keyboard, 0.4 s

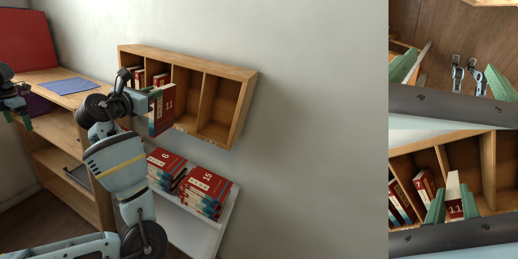R -101 218 566, 50 1 87, 87 0 -50, 24. L -679 463 670, 0 100 0, 93 0 -36, 110. Base. Camera 685, 6 52 85, 99 -12 0

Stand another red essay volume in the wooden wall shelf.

R> d5 r1 w9 x24
